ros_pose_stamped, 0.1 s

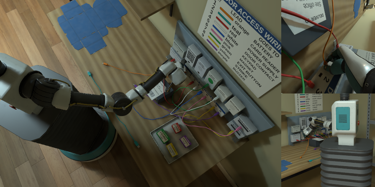R 535 -620 67, 48 -49 -73, 42 86 -30, 0, tips 15 37 125, 18 60 127, 7 45 62, -10 43 55, -22 42 50. Base. Camera -62 -709 1216, 30 21 -93, 47 -88 -5
pose: {position: {x: 0.5353, y: -0.6199, z: 0.0668}, orientation: {x: 0.159, y: 0.916, z: -0.216, w: 0.298}}
gripper: {position: 0.0001}
thumb: {thumb_x: 0.0152, thumb_y: 0.0375, thumb_z: 0.1250}
index: {index_x: 0.0178, index_y: 0.0600, index_z: 0.1266}
middle: {middle_x: 0.0065, middle_y: 0.0451, middle_z: 0.0624}
ring: {ring_x: -0.0103, ring_y: 0.0434, ring_z: 0.0553}
little: {little_x: -0.0222, little_y: 0.0417, little_z: 0.0502}
base: {forward: 0.0000, left: 0.0000, turn_left: 0.000}

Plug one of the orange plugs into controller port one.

pose: {position: {x: 0.5343, y: -0.6189, z: 0.0659}, orientation: {x: 0.159, y: 0.917, z: -0.215, w: 0.297}}
gripper: {position: 0.0028}
thumb: {thumb_x: 0.0146, thumb_y: 0.0343, thumb_z: 0.1250}
index: {index_x: 0.0158, index_y: 0.0630, index_z: 0.1266}
middle: {middle_x: 0.0065, middle_y: 0.0451, middle_z: 0.0631}
ring: {ring_x: -0.0103, ring_y: 0.0423, ring_z: 0.0556}
little: {little_x: -0.0221, little_y: 0.0418, little_z: 0.0515}
base: {forward: 0.0001, left: -0.0001, turn_left: 0.000}
